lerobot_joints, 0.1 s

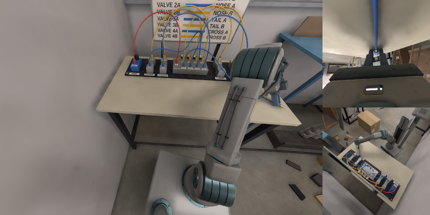R joints -2 37 -37 84 -22 70 -78, 500 -341 16, -37 -56 -74, 83 -55 0, 17. Torso joints 250. Base. Camera -5 168 453, 59 14 -79, 24 -97 0
{"j1.pos": -1.5, "j2.pos": 37.0, "j3.pos": -37.2, "j4.pos": 83.8, "j5.pos": -22.3, "j6.pos": 69.6, "j7.pos": -77.9, "grip.pos": 15, "t1.pos": 249.8, "forward.pos": 0.0, "left.pos": 0.0, "turn_left.pos": 0.0}

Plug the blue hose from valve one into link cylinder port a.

{"j1.pos": -1.3, "j2.pos": 37.1, "j3.pos": -37.0, "j4.pos": 83.9, "j5.pos": -22.0, "j6.pos": 69.0, "j7.pos": -77.7, "grip.pos": 0, "t1.pos": 249.4, "forward.pos": 0.0, "left.pos": 0.0, "turn_left.pos": 0.0}
